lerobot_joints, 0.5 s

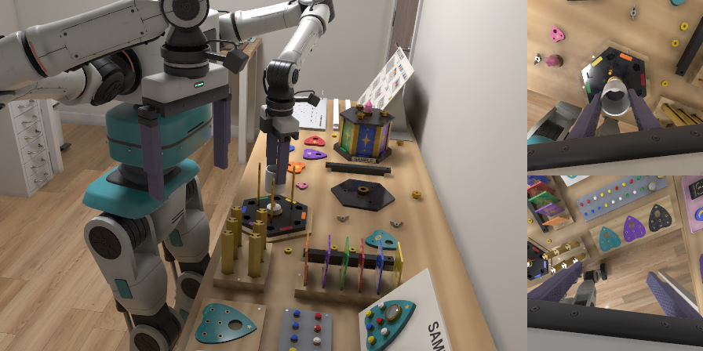R joints 149 76 -123 111 -68 108 -129, 349 -390 337, 0 0 -100, -28 -96 0, 128. L joints 109 18 -113 117 -81 67 -43, 341 43 135, -1 0 -100, 69 -72 0, 52. Torso joints 395. Base. Camera 691 -968 683, -31 83 -46, 93 37 4
{"right_j1.pos": 149.3, "right_j2.pos": 75.6, "right_j3.pos": -122.9, "right_j4.pos": 111.2, "right_j5.pos": -68.2, "right_j6.pos": 108.4, "right_j7.pos": -128.5, "right_grip.pos": 100, "left_j1.pos": 108.7, "left_j2.pos": 18.4, "left_j3.pos": -113.3, "left_j4.pos": 116.7, "left_j5.pos": -80.6, "left_j6.pos": 67.1, "left_j7.pos": -43.4, "left_grip.pos": 41, "t1.pos": 394.7, "forward.pos": 0.0, "left.pos": 0.0, "turn_left.pos": 0.0}

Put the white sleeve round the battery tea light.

{"right_j1.pos": 149.3, "right_j2.pos": 75.6, "right_j3.pos": -122.9, "right_j4.pos": 111.2, "right_j5.pos": -68.1, "right_j6.pos": 108.4, "right_j7.pos": -128.5, "right_grip.pos": 100, "left_j1.pos": 102.4, "left_j2.pos": 16.1, "left_j3.pos": -118.6, "left_j4.pos": 114.7, "left_j5.pos": -88.8, "left_j6.pos": 62.2, "left_j7.pos": -40.9, "left_grip.pos": 38, "t1.pos": 394.5, "forward.pos": 0.0, "left.pos": 0.0, "turn_left.pos": 0.0}
